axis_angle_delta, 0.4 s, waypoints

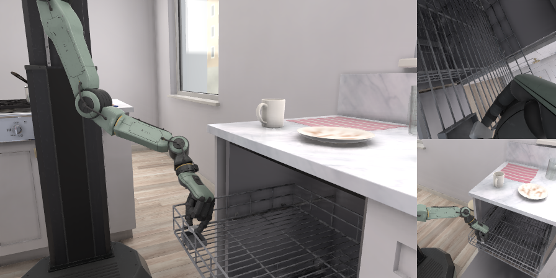R 458 353 625, 15 -30 -94, 89 46 0, 9, tips 20 37 149, 21 77 150, 8 54 76, -14 52 67. Camera 1250 48 1082, -89 40 -20, 41 91 0

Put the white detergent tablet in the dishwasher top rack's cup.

position: -0.2 -0.1 -2.8; rotation: 0.84 -0.51 0.16 0.2; gripper: 0.0; thumb: 0.1 1.2 -0.3; index: 0.2 -1.2 -0.3; middle: 0.0 0.0 0.0; ring: 0.0 0.0 0.0
